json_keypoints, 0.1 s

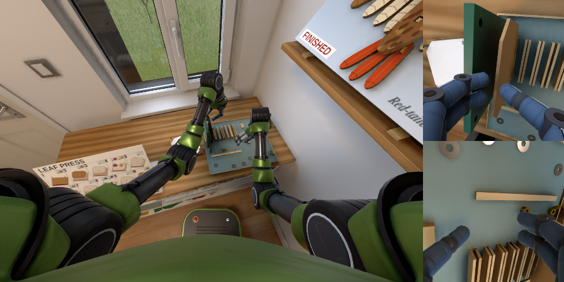R 534 -177 882, -12 42 -90, -39 81 43, 53, tips 0 -36 146, 12 35 147, -12 35 147. L 621 6 987, -7 31 -95, 20 -93 -31, 12, tips 0 15 145, 12 -14 146, -12 -14 146. Base. Head 1 59. Camera 103 0 1597, 52 1 -85, 1 -100 0
{"right": {"points": [548.2, -227.4, 989.8, 548.0, -206.9, 866.0, 519.1, -147.4, 897.6], "thumb": [0.0, -35.8, 145.6], "index": [11.5, 34.7, 146.8], "middle": [-11.5, 34.5, 146.7]}, "left": {"points": [628.8, -30.2, 1101.4, 624.3, -8.6, 982.3, 617.8, 21.4, 992.4], "thumb": [0.0, 15.3, 145.1], "index": [11.5, -13.8, 146.2], "middle": [-11.5, -14.4, 146.1]}, "base": [0.0, 0.0, 0.000], "head": [0.009, 1.022]}

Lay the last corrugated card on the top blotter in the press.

{"right": {"points": [548.2, -227.4, 989.8, 547.9, -206.9, 866.0, 519.0, -147.4, 897.6], "thumb": [0.0, -35.3, 145.6], "index": [11.5, 35.2, 146.9], "middle": [-11.5, 34.8, 146.7]}, "left": {"points": [629.0, -29.9, 1094.6, 624.5, -8.3, 975.5, 617.9, 21.8, 985.6], "thumb": [0.0, 14.8, 145.0], "index": [11.5, -13.1, 146.2], "middle": [-11.5, -14.5, 146.1]}}
